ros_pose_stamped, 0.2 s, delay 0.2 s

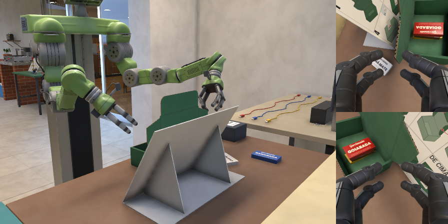R 626 -193 198, 51 52 -68, 82 -54 19, 30, tips 18 -23 147, 18 23 146, -18 23 146, -18 -23 146. L 702 193 215, 30 -61 -73, -95 -19 -24, 29, tips 18 23 147, 18 -22 147, -18 -22 147, -18 23 147. Base. Camera 1400 -824 484, -66 71 -23, 73 68 -1
right_pose: {position: {x: 0.6259, y: -0.1931, z: 0.1980}, orientation: {x: -0.790, y: -0.466, z: -0.386, w: 0.104}}
right_gripper: {position: 0.0299}
right_thumb: {thumb_x: 0.0184, thumb_y: -0.0230, thumb_z: 0.1467}
right_index: {index_x: 0.0184, index_y: 0.0229, index_z: 0.1463}
right_middle: {middle_x: -0.0184, middle_y: 0.0227, middle_z: 0.1465}
right_ring: {ring_x: -0.0184, ring_y: -0.0230, ring_z: 0.1462}
left_pose: {position: {x: 0.7015, y: 0.1932, z: 0.2148}, orientation: {x: 0.692, y: -0.620, z: 0.342, w: 0.136}}
left_gripper: {position: 0.0292}
left_thumb: {thumb_x: 0.0184, thumb_y: 0.0228, thumb_z: 0.1466}
left_index: {index_x: 0.0184, index_y: -0.0225, index_z: 0.1468}
left_middle: {middle_x: -0.0184, middle_y: -0.0225, middle_z: 0.1467}
left_ring: {ring_x: -0.0184, ring_y: 0.0228, ring_z: 0.1466}
base: {forward: 0.0000, left: 0.0000, turn_left: 0.000}

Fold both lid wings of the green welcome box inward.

right_pose: {position: {x: 0.6658, y: -0.2041, z: 0.2090}, orientation: {x: -0.736, y: -0.560, z: -0.361, w: 0.122}}
right_gripper: {position: 0.0297}
right_thumb: {thumb_x: 0.0184, thumb_y: -0.0226, thumb_z: 0.1461}
right_index: {index_x: 0.0184, index_y: 0.0232, index_z: 0.1464}
right_middle: {middle_x: -0.0184, middle_y: 0.0230, middle_z: 0.1465}
right_ring: {ring_x: -0.0184, ring_y: -0.0233, ring_z: 0.1463}
left_pose: {position: {x: 0.7015, y: 0.1933, z: 0.2148}, orientation: {x: 0.692, y: -0.620, z: 0.343, w: 0.137}}
left_gripper: {position: 0.0291}
left_thumb: {thumb_x: 0.0184, thumb_y: 0.0229, thumb_z: 0.1467}
left_index: {index_x: 0.0184, index_y: -0.0227, index_z: 0.1469}
left_middle: {middle_x: -0.0184, middle_y: -0.0232, middle_z: 0.1472}
left_ring: {ring_x: -0.0184, ring_y: 0.0227, ring_z: 0.1470}
